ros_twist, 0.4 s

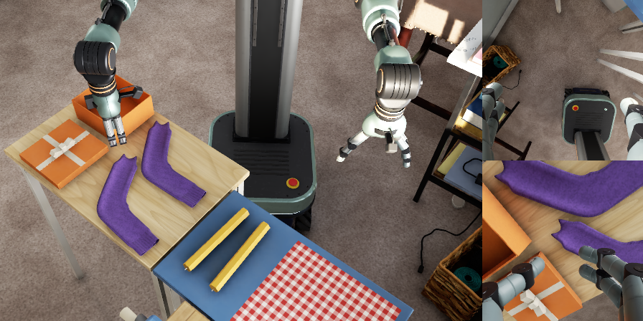R 467 -376 115, -1 0 -100, 93 36 -1, 38, tips 0 -29 144, 12 26 146, -12 26 146. L 544 237 142, 0 0 -100, 0 -100 0, 126, tips 0 75 145, 12 -74 147, -12 -74 147. Base. Camera 1325 -50 1078, -63 -1 -78, -3 100 1

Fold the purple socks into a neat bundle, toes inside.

right_twist: {linear: {x: 0.067, y: 0.000, z: -0.032}, angular: {x: 0.02, y: 0.00, z: -0.37}}
right_gripper: {position: 0.044}
right_thumb: {thumb_x: 0.000, thumb_y: 0.000, thumb_z: 0.000}
right_index: {index_x: 0.000, index_y: 0.000, index_z: 0.000}
right_middle: {middle_x: 0.000, middle_y: 0.000, middle_z: 0.000}
left_twist: {linear: {x: 0.000, y: 0.000, z: 0.000}, angular: {x: 0.00, y: 0.00, z: 0.00}}
left_gripper: {position: 0.126}
left_thumb: {thumb_x: 0.000, thumb_y: 0.000, thumb_z: 0.000}
left_index: {index_x: 0.000, index_y: 0.000, index_z: 0.000}
left_middle: {middle_x: 0.000, middle_y: 0.000, middle_z: 0.000}
cmd_vel: {linear: {x: 0.000, y: 0.000}, angular: {z: 0.000}}
